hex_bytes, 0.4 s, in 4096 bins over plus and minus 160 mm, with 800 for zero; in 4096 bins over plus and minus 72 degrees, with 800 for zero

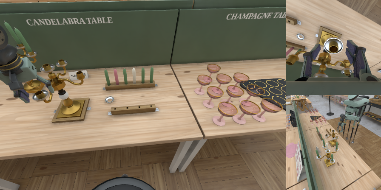R -414 356 374, -9 98 18, -89 1 -46, 76. Base. Camera 1353, 0 70 71, 100 0 0

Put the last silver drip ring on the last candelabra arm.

7E861F6477E480B78F5D1800800800
